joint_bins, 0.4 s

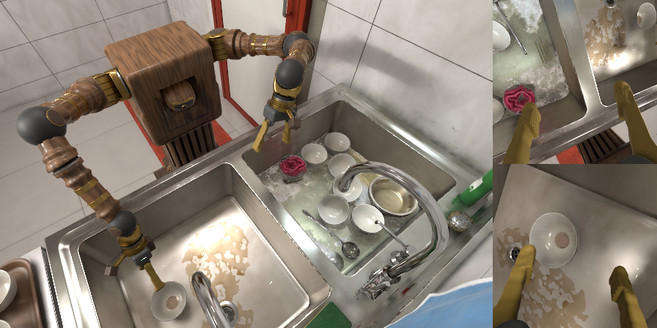R joints 124 28 9 90 100 18 129, 586 -386 116, 44 -10 -89, -89 -22 -41, 100. L joints 104 31 99 81 -75 -89 -128, 539 100 356, 11 -30 -95, -4 -96 29, 100. Torso joints 202. Camera 922 -236 946, -50 31 -81, 57 82 -3

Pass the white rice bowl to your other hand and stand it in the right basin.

177 147 137 150 146 167 99 255 128 128 128 128 128 128 128 255 128
